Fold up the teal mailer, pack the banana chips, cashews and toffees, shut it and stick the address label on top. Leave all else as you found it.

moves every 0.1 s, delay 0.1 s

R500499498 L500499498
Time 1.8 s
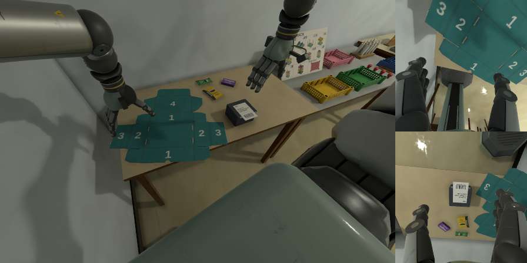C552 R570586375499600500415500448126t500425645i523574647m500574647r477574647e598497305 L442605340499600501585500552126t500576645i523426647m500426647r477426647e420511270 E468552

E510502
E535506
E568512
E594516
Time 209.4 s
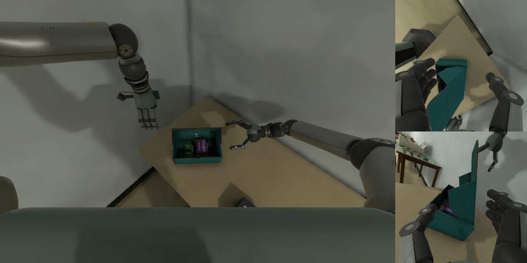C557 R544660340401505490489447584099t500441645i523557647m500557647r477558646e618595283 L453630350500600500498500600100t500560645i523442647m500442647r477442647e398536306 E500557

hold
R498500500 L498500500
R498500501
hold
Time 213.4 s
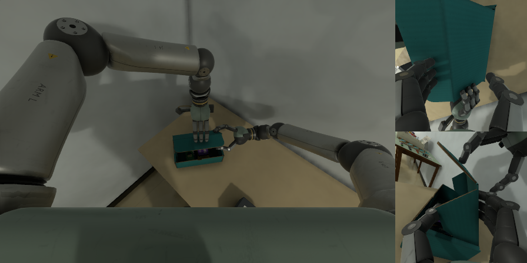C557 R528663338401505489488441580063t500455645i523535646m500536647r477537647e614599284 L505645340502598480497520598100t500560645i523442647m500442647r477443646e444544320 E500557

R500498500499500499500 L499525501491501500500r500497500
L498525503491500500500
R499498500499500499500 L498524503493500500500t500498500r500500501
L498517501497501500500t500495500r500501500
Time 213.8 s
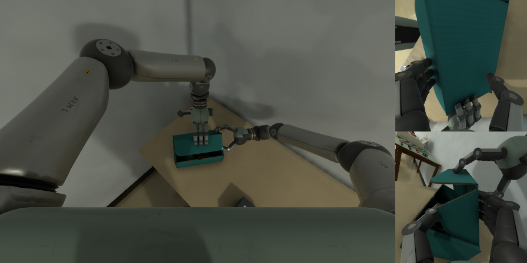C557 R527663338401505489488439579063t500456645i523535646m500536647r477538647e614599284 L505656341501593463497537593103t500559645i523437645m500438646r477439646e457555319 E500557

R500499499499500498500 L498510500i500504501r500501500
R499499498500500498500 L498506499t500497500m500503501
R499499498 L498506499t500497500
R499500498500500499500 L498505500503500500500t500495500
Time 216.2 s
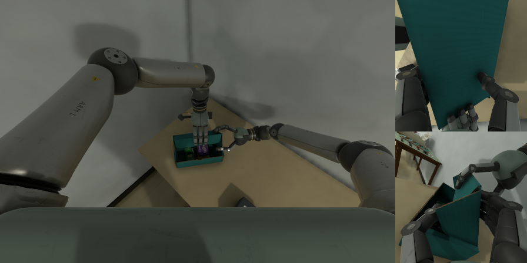C557 R528664338401506489488437577070t500453644i523540646m500541647r477541647e614599284 L505661342501595468497532595068t500541645i523453646m500456646r477458646e455557320 E500557

Rt500495500m500507499 Lt500502500i500503500m500501500
Rt500499500i500503500 Lm500501500
Rt500502500m500501500 Lt500502500m500501500
R502499499t500501500i500501500 Lr500499500
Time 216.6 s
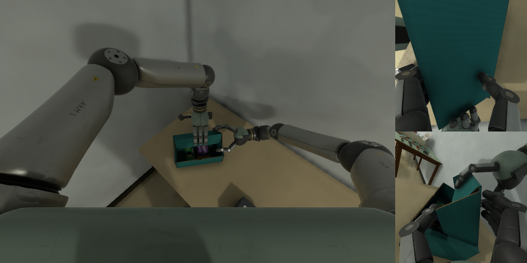C557 R528664338401506489488437577084t500448644i523549646m500549646r477549647e615599284 L505661342501595468497532595070t500542645i523452646m500455646r477456646e455557320 E500557

R514499500t500499500i500503500m500503500r500503499
R526500500 Lt500502500
R533500501m500502500
R531499501r500501500
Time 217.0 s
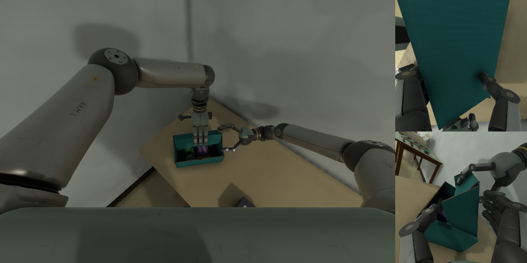C557 R538664338401507489488437577086t500447645i523551646m500551646r477551646e617597283 L505661342501595468497532595071t500544644i523452646m500454646r477456646e455557320 E500557

R518498500
R505499499
Lm500501500
hold
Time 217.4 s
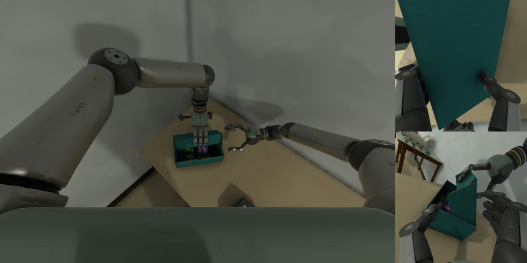C557 R543664338401507489488437577087t500447645i523551646m500552646r477552646e618596283 L505661342501595468497532595072t500544644i523452646m500454646r477456646e455557320 E500557

R499499499
hold
R502499494501505497500t500504500i500496500m500496500r500496500 L499503496503498501500
R507498486503514492500t500508500i500492500m500493500r500492500 L499505489509494501500
R512497479504520488500t500511500i500489500m500490500r500490500e544486444 L500507485514492501500
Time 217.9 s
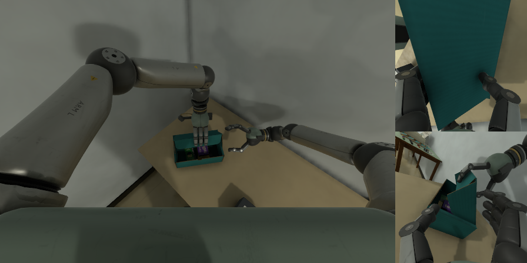C557 R544664335401512499491436577081t500450645i523548646m500549646r477549646e625595274 L505662340501596474493526596073t500545644i523452646m500454646r477455646e450557319 E500557

R514496477505523487500t500510500i500489500m500489500r500489500e540480443 L500509484516493501500i500503501
R513496478505523487500i500489500m500488500r500488500 L500511485516495502500i500501500m500501500
R512496480505522487500t500505500i500488500m500488500r500488500 L499513488516498502500i500499500m500499500
R512497481505523487500t500506500i500488500m500488500r500488500 L500516490517499502500t500497500i500498500r500500501e505502500
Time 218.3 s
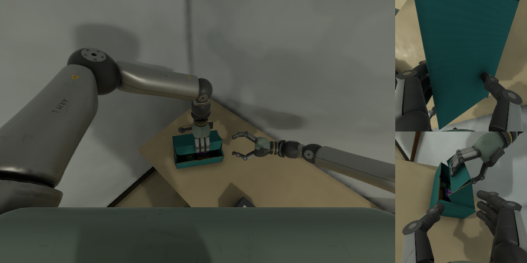C557 R550664329408528528502432574061t500458645i523537646m500537646r477537646e637588257 L506666336500600495486505599077t500549644i523453646m500454646r477454646e444558321 E500557

R512498480505523487500t500508500i500488500m500488500r500488500 L499516491518499503500t500498500i500498500m500499500r500499500e510503500
R511498480505522488500t500510500i500495500m500495500r500495500 L499512492513499502500t500499500i500498500m500499500r500499500
R511497480504523488500t500512500i500495500m500495500r500495500 L499507494504500501500t500499500i500498500m500499500
R511498481504523487500t500501500i500499500m500499500r500499500 L499502496499500500500t500502500i500495500m500495500r500496500
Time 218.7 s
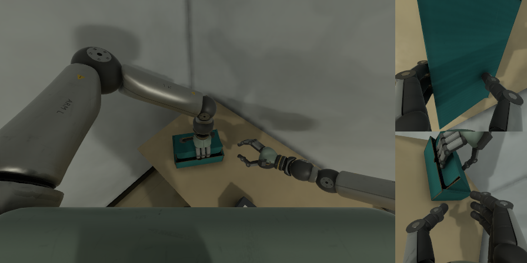C557 R555661321430541559512426566042t500467645i523525646m500526647r477526646e644577243 L506669333498599516486483598082t500551644i523450646m500451646r477452647e446557321 E500557

R511499482505522487500t500504499i500495499m500495499r500495499 L498501496497500499500t500505501i500493500m500491500r500492500
R511499481505523487500t500502500i500499500m500498500r500498500 L498502496496500499500t500509501i500491500m500488500r500489500
R511499481505523487500t500504500 L499502496496500500500t500509501i500493500m500490500r500490499
R511499482505523487500t500504501 L499502496497500500500t500507500m500497500r500495499
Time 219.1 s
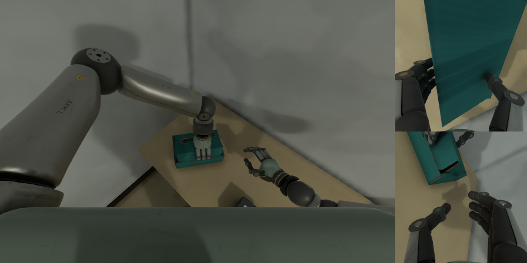C557 R562661312467547582518418555034t500472645i523523646m500523646r477523646e643581237 L506669332499599512486487598103t500560645i523441646m500439646r477441647e446558321 E500557

R512500483505523487500t500501500e477550489 L499501496496500500500t500504500i500499500m500502500r500501500
R510501483505522487500t500506498i500497499m500496499r500497499e470555484 L498502497t500503500i500499500m500502500r500501500
R508501485504519489500t500501500i500500501m500500501r500501500e468551478 L498504497t500505500i500496500m500497500r500498501
R506501487504516490500t500503500i500499500m500499500r500499500e466546464 L499505496t500505500r500496500
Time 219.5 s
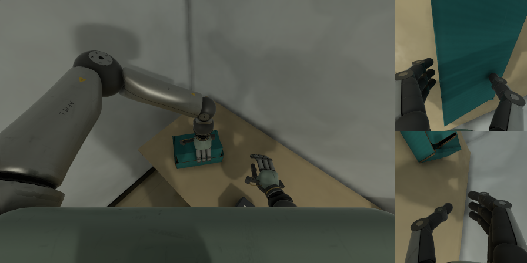C557 R567662305498546589518413545029t500475644i523522646m500521646r477522646e636598232 L507671331499599510486490599108t500565644i523439646m500440646r477440646e446559321 E500557

R506499489505516490500t500506499i500498500m500498500r500498500e458542445 L499506496i500498500
R509499488505518489500t500500501i500501500m500501500r500501501e446539432 L498507496r500499500
R510500487504517490500e446529440 L498507497i500499500m500498500r500498500
R506500491502511494500e466515467 L498508498t500499501
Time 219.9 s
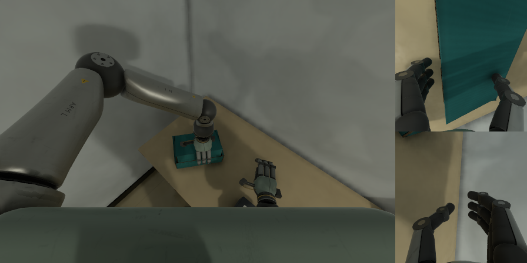C557 R572662300530538587514408536027t500477645i523522646m500522647r477522647e613618205 L507672329499599511486489598118t500572643i523436646m500436646r477436646e447560321 E500557

Rr500501500e487505490 L498509499t500497502
Rt500499500 L499509500i500499500
L499509500t500496502
L498508499t500496502
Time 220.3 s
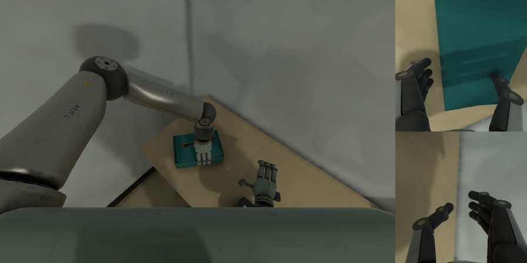C557 R573663299533538586514407535030t500475645i523523647m500523647r477523647e609619202 L507676329498599510486490599117t500570644i523435646m500435646r477435646e447562321 E500557

L498507498t500496502
hold
Lt500494502
hold
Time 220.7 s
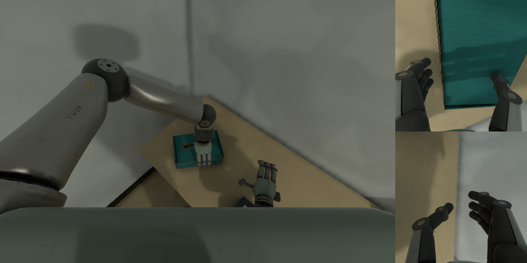C557 R573662299533537587514407535030t500475645i523523647m500523647r477523647e609619203 L507677329499599511486489598118t500570645i523435646m500435646r477435646e448563321 E500557

Lt500493501
hold
Lt500492501
R499499500 Lt500492502
Lt500491502
hold
Lt500491503
Lt500490503
Lt500491502i500501500m500501500r500501500
L495489498497497500500t500492501i500505500m500505500r500505500
L490470499497492500500t500490500i500508500m500508500r500508500
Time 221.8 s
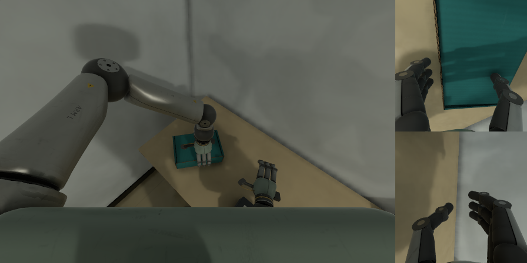C557 R573662299533537587514407535030t500475645i523523647m500523647r477523647e609619203 L507677329498599511486489598116t500569644i523435646m500435646r477435646e448563321 E500557

L480466500499483499500t500491500i500510500m500510500r500510500
L469476497500474499500t500492499i500511500m500511500r500511500
L464486495500469500500t500494500i500511500m500511500r500512500
L464489496500467500500t500494500i500511500m500511500r500511500
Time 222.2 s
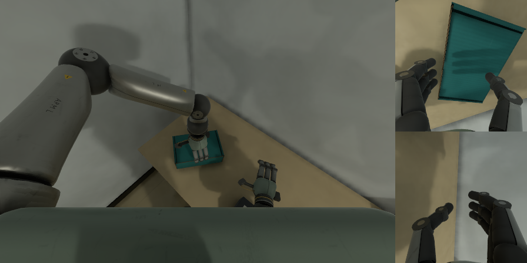C557 R573662299533537587514407535030t500475645i523523647m500523647r477523647e609619202 L499665328497600509463490592094t500557645i523446646m500446646r477446646e437557321 E500557

L464490496500467500500t500494500i500506500m500506500r500506500
L464490496500468501500t500492500i500505500m500505500r500504500e471495495
Re500501501 L463490495501468501500t500494500i500501500m500501500r500501500e475485494
Re500498501 L464489495501467500500t500498500i500504500m500504500r500504500e474483493
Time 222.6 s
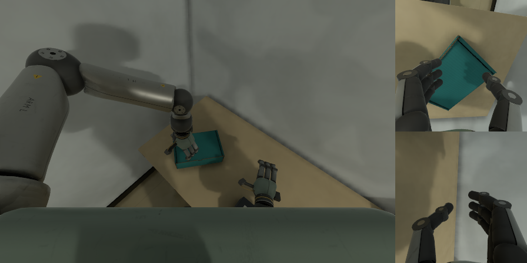C557 R573661299533537587514407535030t500475645i523523647m500523647r477523647e610619202 L482659326493599507420490559077t500550645i523456646m500456646r477456646e421553318 E500557

L464489496501467500500t500501500i500501500m500501500r500501500e472487491
L463491495500468500500t500498500
L463490495500467500500i500501500m500501500r500501500e470488487
L464490496500467500500t500492500i500504500m500504500r500504500e475484487
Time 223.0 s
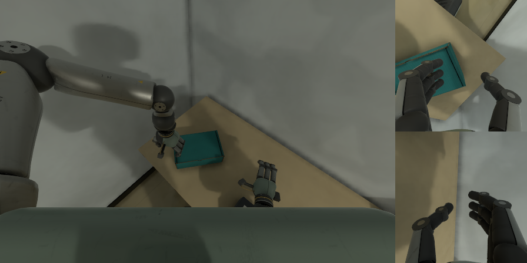C557 R573663299533537587514407535030t500475645i523523647m500523647r477523647e609620203 L467657325490599505402490519074t500549645i523457646m500457646r477457646e411551315 E500557

L476492497500477501500t500498500i500499500m500499500r500500501e483490491
L490496498500491500500t500498500m500499500r500499500
Li500498500r500498500
L501499500
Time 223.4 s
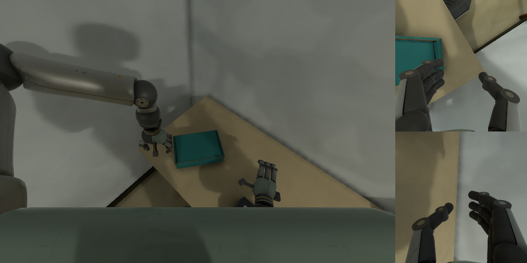C557 R573662299533537587514407535030t500475645i523523647m500523647r477523647e610619203 L457653324490599502402490485069t500545645i523457646m500458646r477458647e402546311 E500557

hold
hold
hold
L500499499
hold
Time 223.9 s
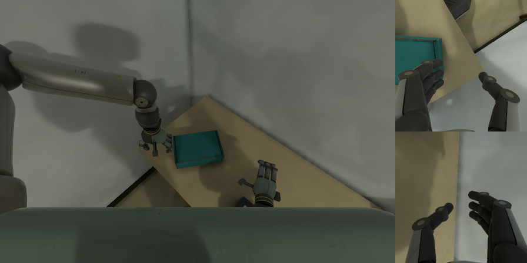C557 R573662299533537587514407535030t500475645i523523647m500523647r477523647e610619202 L457653324490599502402490486069t500545645i523457646m500458646r477457647e403546311 E500557

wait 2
B498503498
B492509492
B484518484
L498499497 B477527477
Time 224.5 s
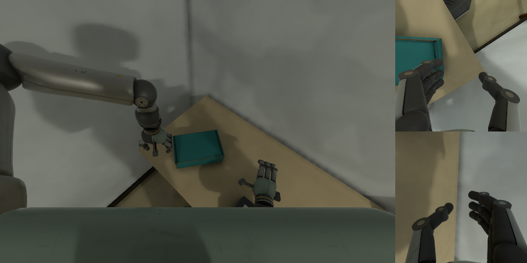C557 R572662298533538586514407535030t500475645i523523647m500523647r477523647e607619199 L457653323489599501402490486069t500545645i523457646m500458646r477457647e401546309 E500557

B471535471
B466541466
B463545462
B461549459
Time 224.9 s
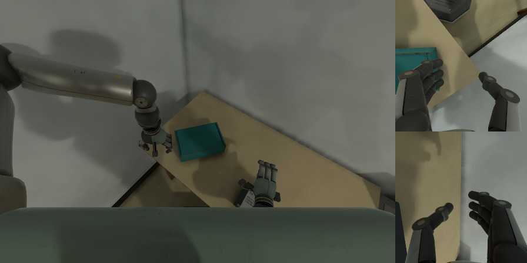C557 R573662299533537587514407535030t500475645i523523647m500523647r477523647e606619198 L457653324490599502402490486069t500545645i523457646m500458646r477457647e401546310 E500557

B459551457
B459551456
B460549458
B462546461
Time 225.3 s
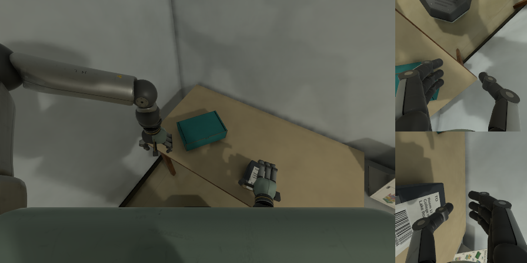C557 R573662299533537587514407535030t500475645i523523647m500523647r477523647e610619203 L457653324490599502402490486069t500545645i523457646m500458646r477457647e403546311 E500557

B466541465
B470537468
B476529474
B482521482
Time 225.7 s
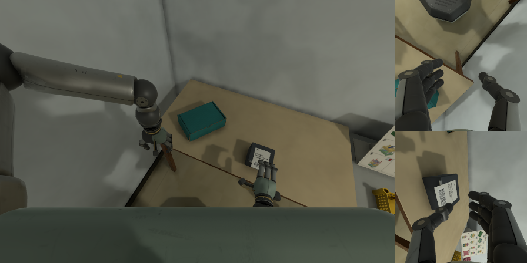C557 R573662299533537587514407535030t500475645i523523647m500523647r477523647e609620201 L458653324490599502401490486069t500545645i523457646m500458646r477457647e403546311 E500557

B489513489
hold
hold
R502504502 B500500500
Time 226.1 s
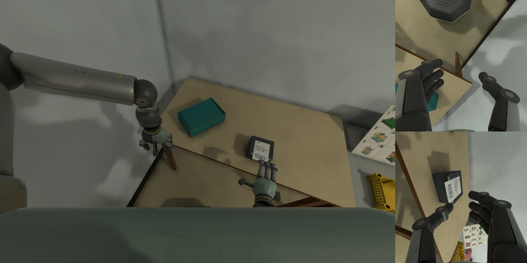C557 R573662299533537587514407535030t500475645i523523647m500523647r477523647e611620203 L458653324490599502401490486069t500545645i523457646m500458646r477457647e404546312 E500557

R504518506e493502493
R506532509t500502500i500498500m500498500r500498500e486503487
R508536512t500505500i500495500m500495500r500495500e484506488
R509532516t500504499i500499500m500498500r500498500e488507498
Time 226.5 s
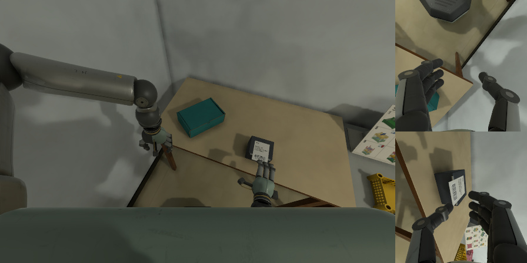C557 R575672302534537587514407535028t500476645i523522647m500522647r477522647e605621199 L457653324490599502402490486069t500545645i523457646m500458646r477457647e403546311 E500557

R509521517t500501500i500499500m500499500r500499500e495506507
R508510517t500501500m500499500r500499500
R507504517t500504499i500498499m500498499r500497499
R506501515t500501500i500499500m500498500r500498500
